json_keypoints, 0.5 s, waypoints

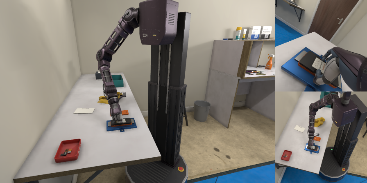R 313 -59 781, -9 23 -97, 64 76 12, 19, tips 14 18 90, 14 62 92, 6 37 53, -9 35 47, -18 35 43. Base. Camera 858 509 1257, -73 -59 -34, -63 78 -1
{"arm": {"points": [323.6, -85.8, 897.5, 300.8, -73.7, 778.7, 325.8, -43.9, 783.3], "thumb": [14.3, 17.8, 89.7], "index": [13.8, 61.6, 92.1], "middle": [5.6, 37.4, 53.1], "ring": [-8.8, 35.5, 47.5], "little": [-18.1, 34.6, 43.1]}, "base": [0.0, 0.0, 0.000]}

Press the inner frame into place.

{"arm": {"points": [328.1, -78.5, 888.0, 303.6, -69.1, 770.3, 319.3, -50.4, 771.0], "thumb": [14.0, 23.2, 89.1], "index": [15.3, 52.3, 89.6], "middle": [5.6, 37.4, 53.0], "ring": [-9.0, 35.7, 47.2], "little": [-17.6, 34.0, 43.7]}, "base": [-0.2, 0.2, 0.000]}
